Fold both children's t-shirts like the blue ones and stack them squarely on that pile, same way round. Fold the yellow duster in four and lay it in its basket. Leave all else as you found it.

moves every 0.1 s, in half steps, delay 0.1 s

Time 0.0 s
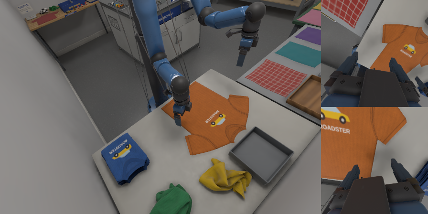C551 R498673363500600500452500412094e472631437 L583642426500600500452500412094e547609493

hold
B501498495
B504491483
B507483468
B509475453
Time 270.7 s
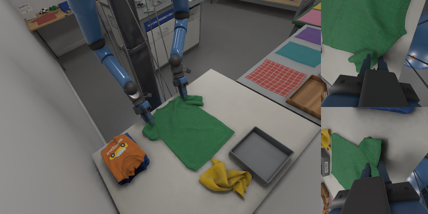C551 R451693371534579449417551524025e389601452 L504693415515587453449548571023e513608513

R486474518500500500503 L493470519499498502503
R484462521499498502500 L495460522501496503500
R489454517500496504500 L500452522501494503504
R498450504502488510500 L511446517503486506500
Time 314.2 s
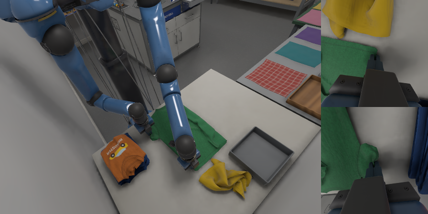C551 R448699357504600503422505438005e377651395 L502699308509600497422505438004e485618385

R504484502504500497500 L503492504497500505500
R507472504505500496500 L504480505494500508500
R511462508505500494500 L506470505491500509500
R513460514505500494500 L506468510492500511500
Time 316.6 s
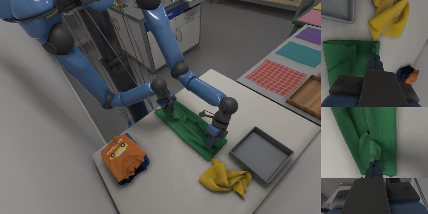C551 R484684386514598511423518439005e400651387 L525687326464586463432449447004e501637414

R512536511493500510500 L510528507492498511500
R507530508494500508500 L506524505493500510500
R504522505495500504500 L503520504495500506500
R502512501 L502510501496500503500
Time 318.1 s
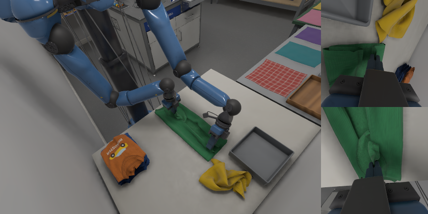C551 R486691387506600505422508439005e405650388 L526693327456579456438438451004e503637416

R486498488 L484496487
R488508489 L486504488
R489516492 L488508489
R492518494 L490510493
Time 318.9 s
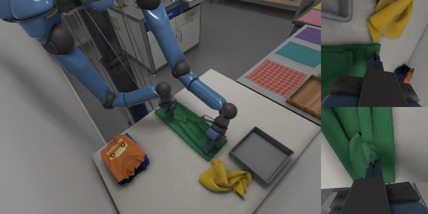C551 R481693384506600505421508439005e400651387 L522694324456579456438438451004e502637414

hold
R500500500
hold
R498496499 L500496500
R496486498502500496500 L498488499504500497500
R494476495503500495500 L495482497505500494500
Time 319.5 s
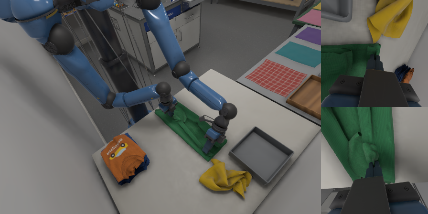C551 R481693384506600505421508439005e400651387 L521694323456578456438438451004e502637414

R488468489505500494500 L492476494506502492500
R484462487507500490500 L490472493507502490500
R481462485508500489500 L489472490508500489500
R478464482507500490500 L488478489510500489500
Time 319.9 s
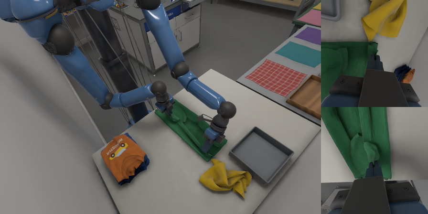C551 R479686382512599509422515439005e396652387 L520689322461583460434445449004e500637413

R475468478506498492500 L484482487510500489500
R472472476505500494500 L482486486511500488500
R468472474505500496500 L481488484511500488500
R465476473504500497500 L480492483508500489500
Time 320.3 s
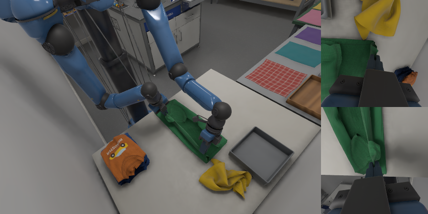C551 R473679377518597514424523440005e391652388 L517685320469589467430455445004e497636409

R465484473502500496500 L478494482508500489500
R466494471502500496500 L478498482511500488500
R462508469500500500500 L477506484511500488500
R462520469498500504500 L477514484511500488500
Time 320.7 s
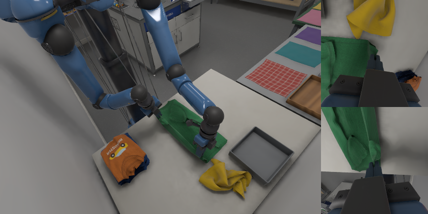C551 R465675371521596516425527440005e386652389 L512684316477594474426466442004e494633405

R462530469495500504500 L478518482509500487500
R464534470495500506500 L480520483509500487500
R472530476495500504500 L484520487511500488500
R484522487498500504500 L491514491507500490500
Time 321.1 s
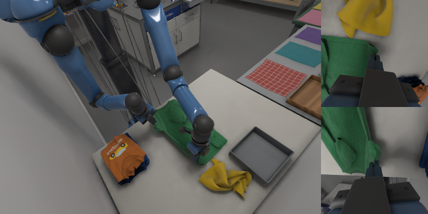C551 R457681364518597514424523439005e380652393 L507688312487597481423478440004e490630399

R502508501 L498502499501500498500
R519498515501500498500 L509494509494500508500
R536494530502500496500 L519490516489500512500
R543492538502500496500 L524490519488500514500
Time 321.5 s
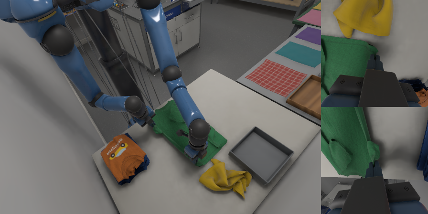C551 R456684364518597514424522439005e380651393 L506689311489598482423480439004e490630398

R541494537 L524494519488500514500
R540500532 L520498517488500514500
R540504532499500502500 L520502517488500514500
R538506531498500504500 L520502517488500514500
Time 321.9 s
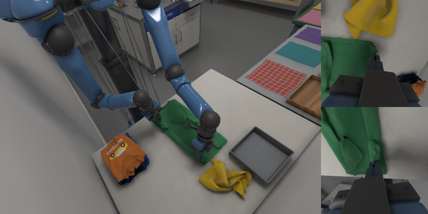C551 R466683372519597514424524440005e384652390 L511688315478594474426466442004e494634405

R536508530496500503500 L522504518487500516500
R534512529495500504500 L522506518487500516500
R531518527494500508500 L522510518488500514500
R528522524493500510500 L520516517488500514500
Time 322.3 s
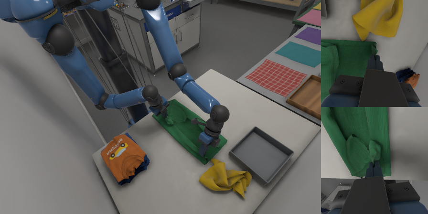C551 R474686378515598512423519439005e391652388 L516689319467588465431453446004e497636410

R526526520492500511500 L517520515488500514500
R520526517493500510500 L516520513489500512500
R516522513495500506500 L512516511493500510500
R510514507495500504500 L508510506497500505500
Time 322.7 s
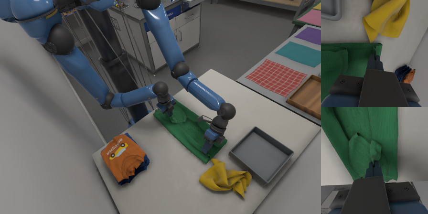C551 R480691383507600506422509438005e399651387 L521693323458580458437441450004e501637413

R503506504 L504504502499500502500
hold
hold
hold
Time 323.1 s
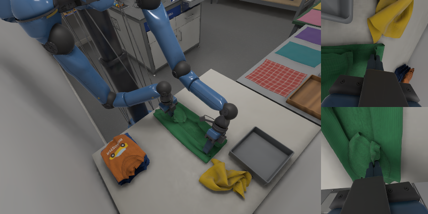C551 R481693384505600504422506438005e401651388 L522694323456579457438438451004e502636413

hold
R503500504 L503500504
R508502506 L508500506
R510502507 L510500507
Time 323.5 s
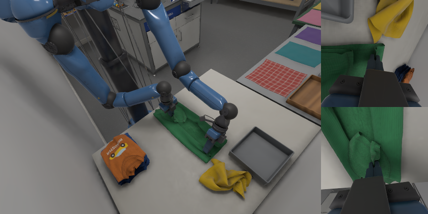C551 R482693384505600504422506438005e401651388 L522694324456579457438439451004e502636414

R508502506500500500506 L510498507500500500507
R504500505 L506498505
L501500503
hold
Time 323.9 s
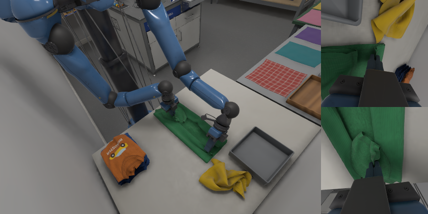C551 R483694385505600504422506438005e402651388 L524694325456579457438438451004e503636414

R500500500
hold
R500500500500500500512 L500498500500500500512
R504500505
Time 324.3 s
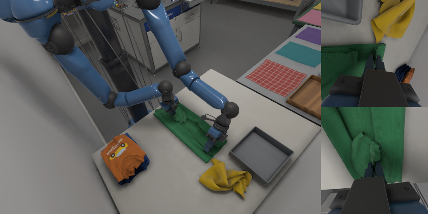C551 R483694385505600504422506438017e402651388 L524694325456579457438439451017e503636414

R508500506 L500496500
R510498507
R507500508 L500496500
R504500505
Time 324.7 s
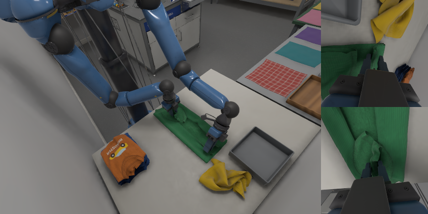C551 R485694387505600504422506438023e404651388 L524694325456579457438439451023e503636414

hold
hold
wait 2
R511500510503500495500 L509498509
R522500518506500492500 L520496517
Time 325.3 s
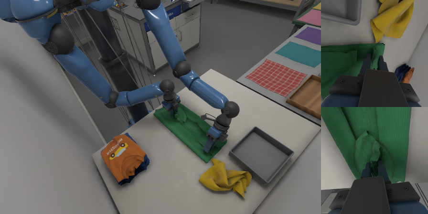C551 R486694387505600504422506438023e404650388 L524694325456579457438439451023e503636414

R530498525508502489500 L530492525
R536498530509500487500 L538484531498500499500
R527496526507498486500 L541476535498502495500
R518492518503494486500 L539470538501506489500
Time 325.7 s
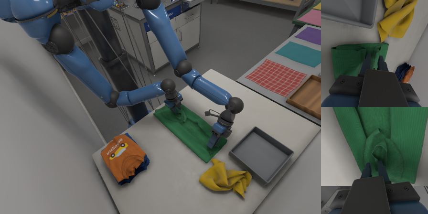C551 R492694392513599509423516439023e406650388 L530692330456579456438438451023e505637417

R507482508498490490500 L532470542500508482500
R500470500494486495500 L528472546500510475500
R497466496493484496500 L524476549500512473500
R496468498491484495500 L519480550500514473500
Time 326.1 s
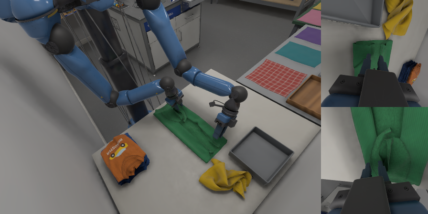C551 R494690394520597510429521433023e405650389 L538685339465584458428447456023e504640422

R493476496490482497500 L511486548500516475500
R489484494489478499504 L505490546501518476504
R483490493488476501500 L501492546504518479500
R473494491487474502506 L496494547506520480506
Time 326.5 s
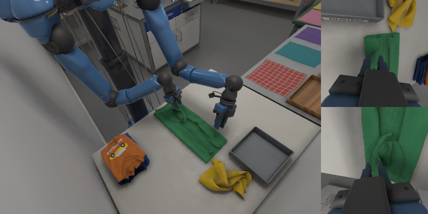C551 R493684393521598506440518422023e404650389 L541682350477589461414463466023e499644428

R465494489486474502500 L492494550504522479500
R459494488486474502503 L489494551504522479507
R456494486487472502500 L486496553504520479500
R453496487488472501500 L481496553504520479500
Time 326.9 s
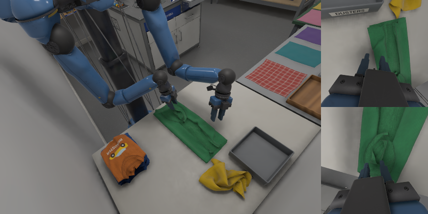C551 R486683391519598499457508410032e399651389 L540680361486593467405478479032e494647435

R455496488487474500500 L477496553506520480500
R455498490486474502504 L476498551506522480504
R462498491487474502500 L472500549504522479500
R467500494489474503500 L467500546505522482500
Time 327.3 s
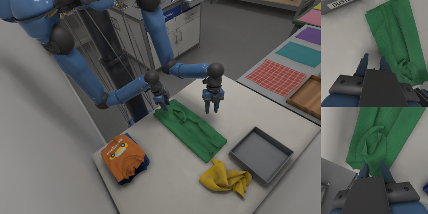C551 R475682388519598494477498403036e389652389 L536680373496596471400494495036e485650443

R471500496491474504500 L464500542505524487500
R472500497493476505500 L461502540506526489500
R472500497495476506500 L456502540507528490500
R472502497494476508503 L454502541507528490503
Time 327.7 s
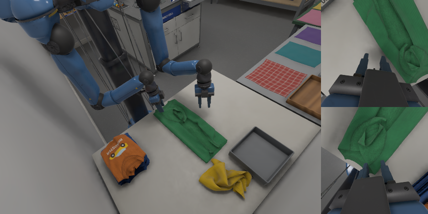C551 R468682387518598491497491400036e383652388 L528680383502597474401506514036e475652452

R474502498494476508500 L452504540506526489500
R477502501495476506500 L449504541506528489500
R477502501495476506500 L447504540507528490500
R478502502495478506504 L447506540507528490503
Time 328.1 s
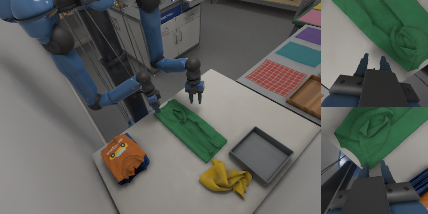C551 R463682387514598489516487402036e379652388 L518680393505597478407513535036e466651463

R483502502495478506500 L447506538507526490500
R487504504495476506500 L448506536506526492500
R489504508496476507500 L448508534507526495500
R491504509499478506500 L448510531508524497500
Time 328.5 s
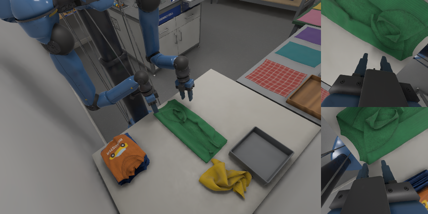C551 R459683388512599487534484407040e377651387 L506682402509598481418517554039e459649476

R494508508503478506500 L446512530510522498500
R495510509503478506500 L445514528511522501500
R498510508503480506500 L447514524512520502500
R498510508503482506500 L451514520511518501500
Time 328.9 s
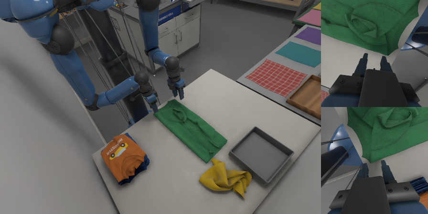C551 R457685390509599490551487415040e376651387 L494684409507599487429514569039e458645487

R499510506502484505500 L460512515508516502500
R499508506503488504500 L471508512505512503500
L484504505
R500500500
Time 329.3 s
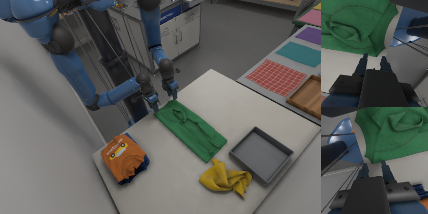C551 R457687392506600493561491421040e377651387 L485687413506600493438509578039e463643493

hold
hold
hold
R499508502501500503500 L501510503502500501500
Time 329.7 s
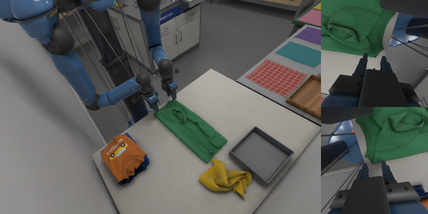C551 R457687391506600494561492421040e377651388 L485687413505600493439509578039e464643493

R498518504503500504503 L500518504504500502503
R499522502 L500522504504500502500
R497520501502500501500 L501520503504500502500
R497512501 L501512503
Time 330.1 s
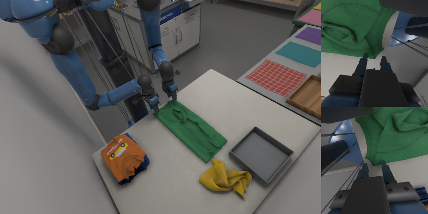C551 R457691392504600495561494421040e377651388 L485691414504600496439506579042e463643493

hold
R500500500
hold
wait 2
R500506500 L500506500
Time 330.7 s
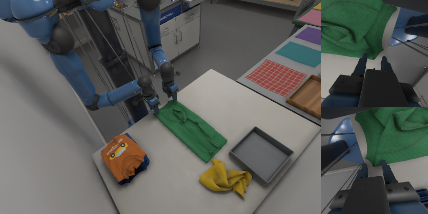C551 R456692392504600495561494421043e377651388 L485692414504600496438505579042e463643493

R500516500 L500520500
R499522502 L500528500
R499518502 L500528500
L500524500
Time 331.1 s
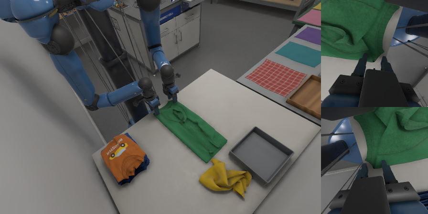C551 R456696392504600495561494421043e376651387 L485697414504600496438505579042e463643493

L500508500
L500496500
R500502500 L500498500
L500502500
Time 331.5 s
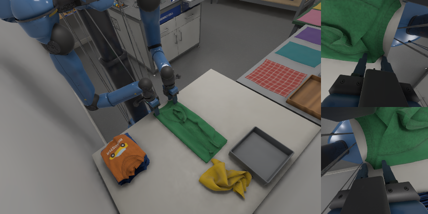C551 R456696392504600495561494421043e376651387 L485698414504600496438505579042e463643493

R500502500 L500504500
R501502498501498503494 L501502498499500502494
R502500496 L502502496
R505498496500500500489 L505502496500500500489
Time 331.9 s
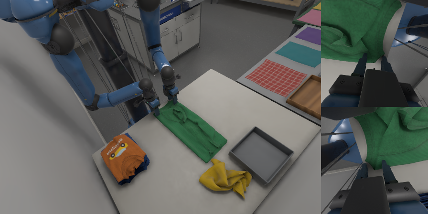C551 R456697392503600496562495422043e376651388 L485699413503600496438505579042e462643493

R505500494 L505502496
R505500494500500500484 L504502497502500501493
R505500496 L505502496
R503500495500500500495 L505504496500500500495
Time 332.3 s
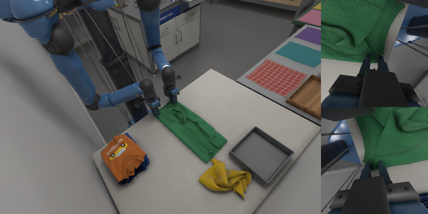C551 R457697391503600496562495422026e377651388 L486699412503600496438505579025e462644492

R503502495 L505504496
R505504496500500500493 L504504497502500501494
R505504496 L505504496
R505502496500500500496 L505506496500500500494
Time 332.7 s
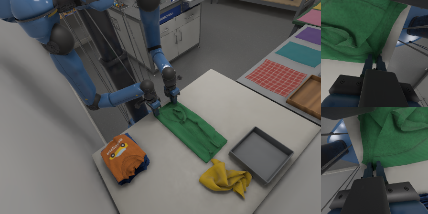C551 R458697390503600496562495422014e378651388 L487699411503600496438505579015e462644490

R505502496 L505504496
R505502496500500500497 L505504496500500500495
R505502494 L505506496
R505502496500500500495 L504504497
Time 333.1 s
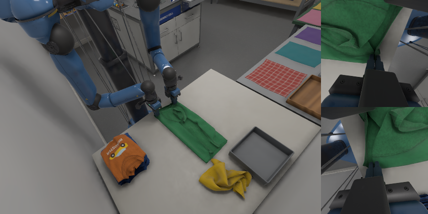C551 R459698389503600496562495422005e378651388 L487698410503600495438506579006e462645489

hold
L503506499
R500502500
R500504500
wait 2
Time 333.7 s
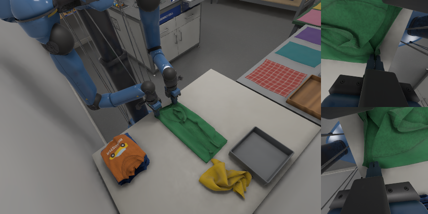C551 R459698388503600496562495422002e379651388 L488698410503600495438506579006e462645489

hold
R501504498
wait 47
R499494502500500500510
R496490503500500500519
R496490503499500497500
